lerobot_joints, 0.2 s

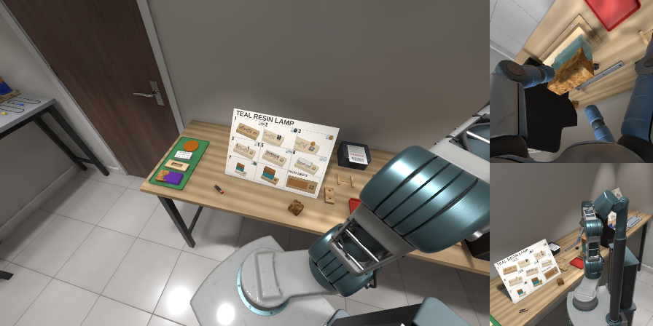R joints 123 -26 -11 104 10 64 -53, -101 -507 283, -12 -37 -92, 62 -75 22, 70, tips 0 -44 157, 124 0 138, 0 45 158, -124 0 138. Torso joints 588. Base. Camera 3 114 699, 53 -41 -74, -61 -79 0
{"j1.pos": 122.6, "j2.pos": -26.5, "j3.pos": -10.8, "j4.pos": 104.0, "j5.pos": 9.9, "j6.pos": 64.0, "j7.pos": -53.2, "grip.pos": 43, "thumb_x.pos": 0.0, "thumb_y.pos": -44.0, "thumb_z.pos": 157.2, "index_x.pos": 124.0, "index_y.pos": 0.0, "index_z.pos": 138.2, "middle_x.pos": 0.0, "middle_y.pos": 44.6, "middle_z.pos": 157.5, "ring_x.pos": -123.7, "ring_y.pos": 0.0, "ring_z.pos": 138.5, "t1.pos": 588.0, "forward.pos": 0.0, "left.pos": 0.0, "turn_left.pos": 0.0}

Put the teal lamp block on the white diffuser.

{"j1.pos": 121.2, "j2.pos": -28.1, "j3.pos": -23.3, "j4.pos": 113.6, "j5.pos": 13.6, "j6.pos": 60.4, "j7.pos": -54.0, "grip.pos": 43, "thumb_x.pos": 0.0, "thumb_y.pos": -44.0, "thumb_z.pos": 156.8, "index_x.pos": 124.3, "index_y.pos": 0.0, "index_z.pos": 138.1, "middle_x.pos": 0.0, "middle_y.pos": 44.7, "middle_z.pos": 157.6, "ring_x.pos": -123.4, "ring_y.pos": 0.0, "ring_z.pos": 138.3, "t1.pos": 587.9, "forward.pos": 0.0, "left.pos": 0.0, "turn_left.pos": 0.0}
